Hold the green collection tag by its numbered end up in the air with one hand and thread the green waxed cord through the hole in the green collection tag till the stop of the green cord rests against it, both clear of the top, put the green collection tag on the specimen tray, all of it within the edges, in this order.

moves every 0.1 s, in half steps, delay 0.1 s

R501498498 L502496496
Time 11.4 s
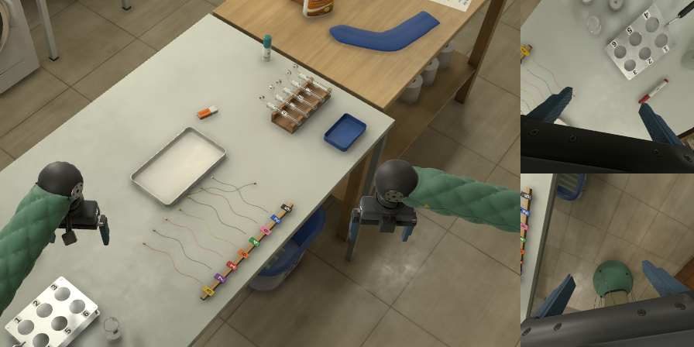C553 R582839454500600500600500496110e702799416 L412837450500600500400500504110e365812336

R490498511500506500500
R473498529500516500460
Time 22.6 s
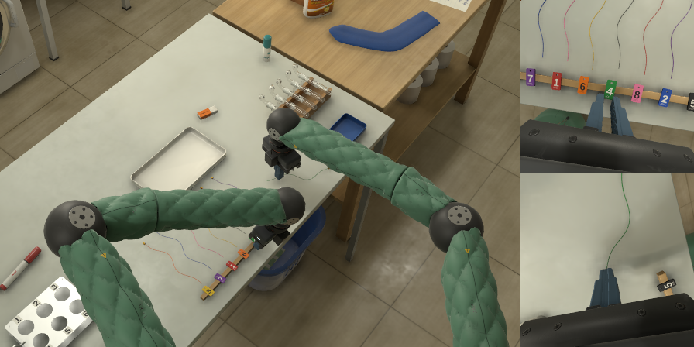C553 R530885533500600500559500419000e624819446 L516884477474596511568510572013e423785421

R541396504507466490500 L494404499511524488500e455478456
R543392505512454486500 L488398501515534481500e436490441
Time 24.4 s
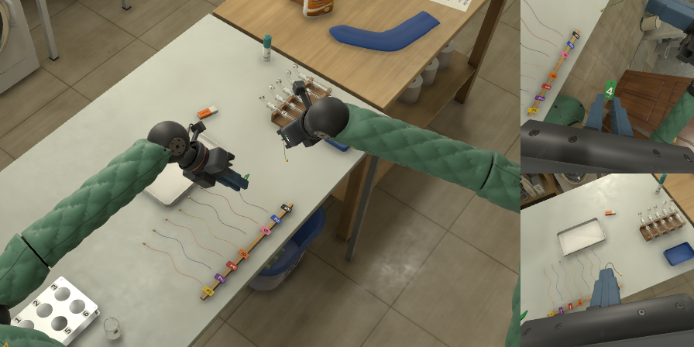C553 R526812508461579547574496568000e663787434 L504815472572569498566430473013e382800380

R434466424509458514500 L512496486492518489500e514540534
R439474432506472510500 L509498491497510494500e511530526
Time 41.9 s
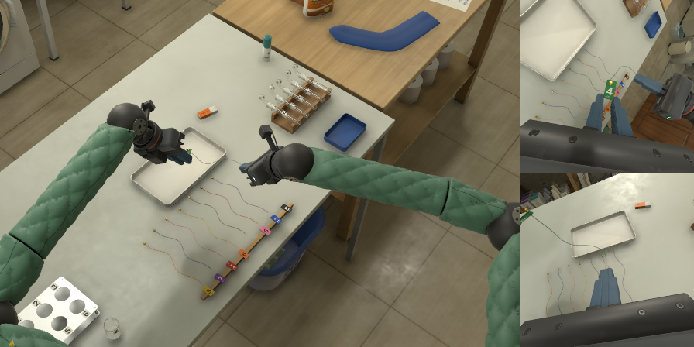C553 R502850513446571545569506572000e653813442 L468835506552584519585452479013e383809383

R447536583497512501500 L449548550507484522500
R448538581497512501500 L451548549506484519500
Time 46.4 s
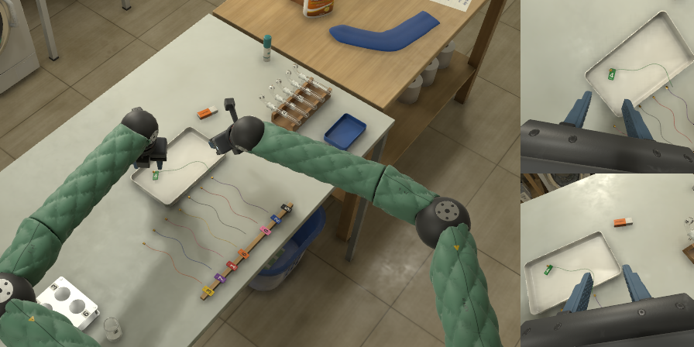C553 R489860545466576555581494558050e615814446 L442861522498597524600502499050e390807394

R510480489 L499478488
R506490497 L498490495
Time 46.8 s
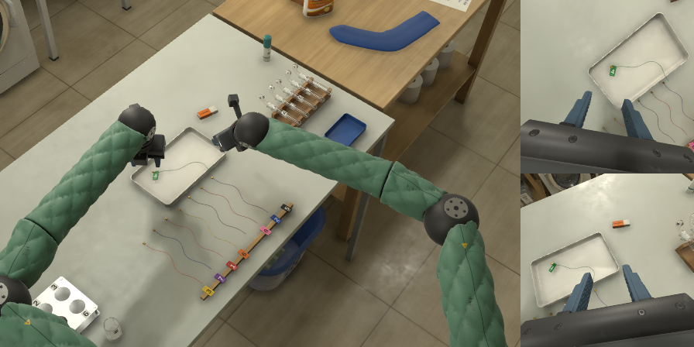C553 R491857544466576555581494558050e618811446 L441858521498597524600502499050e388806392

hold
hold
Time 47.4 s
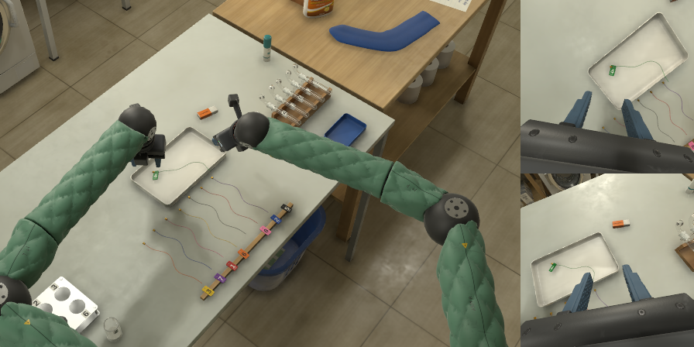C553 R491856544466576555581494558050e619810446 L442858520498597524600502499050e388806392

R502496496
hold
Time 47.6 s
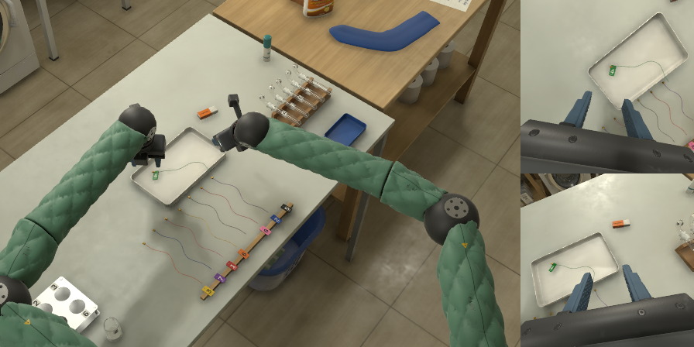C553 R491857544466576555581494558050e619810446 L442858520498597524600502499050e388806392

hold
hold
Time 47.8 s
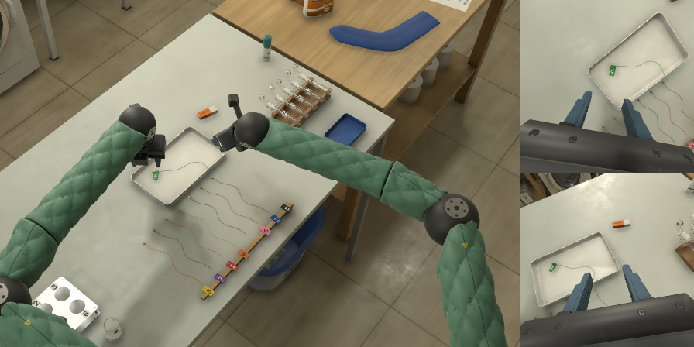C553 R491856543466576555581494558050e619810446 L442858520498597524600502499050e388806392

hold
hold
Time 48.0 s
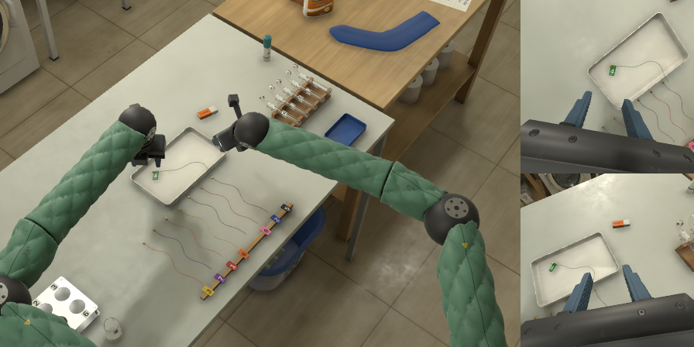C553 R491856543466576555581494558050e619810446 L442858520498597524600502499050e388806392

hold
hold
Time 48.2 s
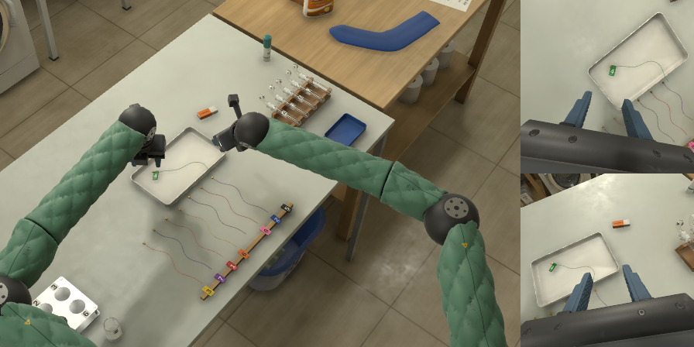C553 R491857543466576555581494558050e619810446 L442858520498597524600502499050e388806392

hold
hold
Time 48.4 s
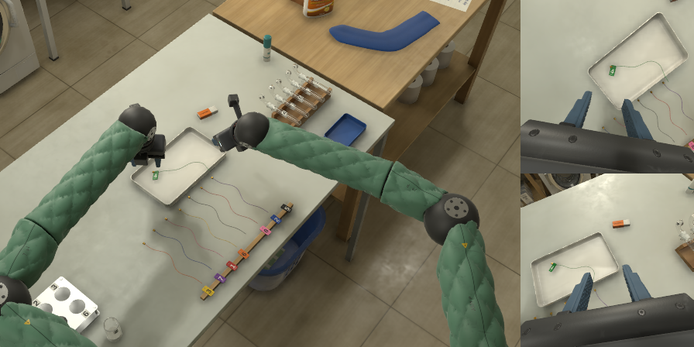C553 R491856543466576555581494558050e619810446 L442858520498597524600502499050e388806392

hold
hold
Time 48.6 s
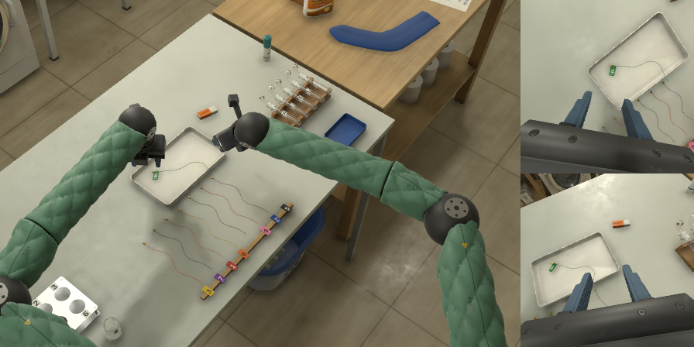C553 R491856543466576555581494558050e619810446 L442858520498597524600502499050e388806392

hold
hold
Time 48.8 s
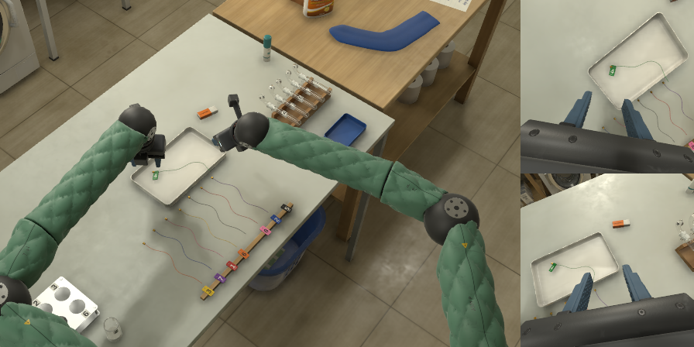C553 R491857543466576555581494558050e619810446 L442858520498597524600502499050e388806392

hold
hold
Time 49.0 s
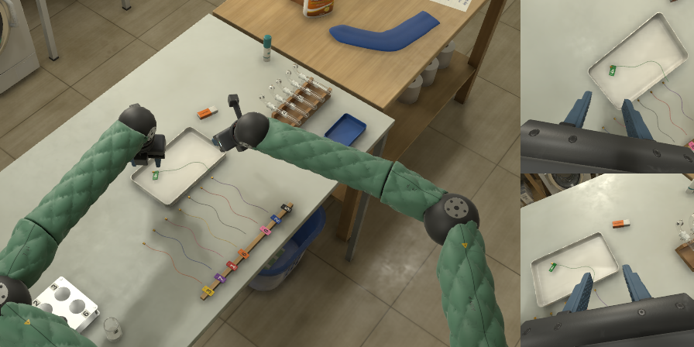C553 R491857543466576555581494558050e619810446 L442858520498597524600502499050e388806392

hold
hold
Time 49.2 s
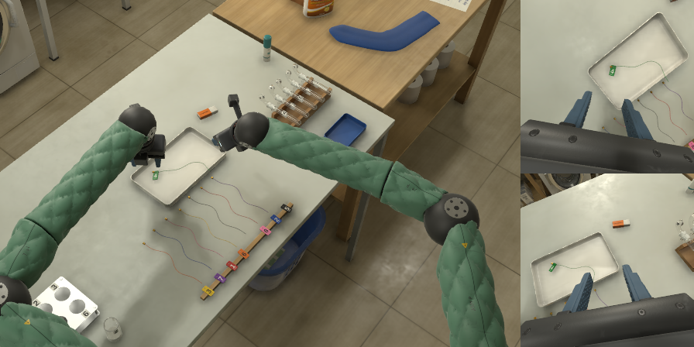C553 R491857543466576555581494558050e619810446 L442858520498597524600502499050e388806392

done
